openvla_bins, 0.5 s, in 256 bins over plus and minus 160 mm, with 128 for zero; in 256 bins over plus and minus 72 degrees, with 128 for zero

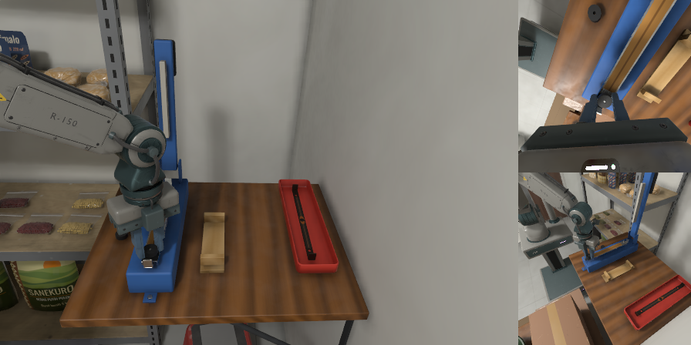R -206 141 670, -7 85 52, 78 -28 56, 26. Base. Camera 575, 7 -85 -53

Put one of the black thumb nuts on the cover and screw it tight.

130 128 128 120 216 183 42 128 128 128
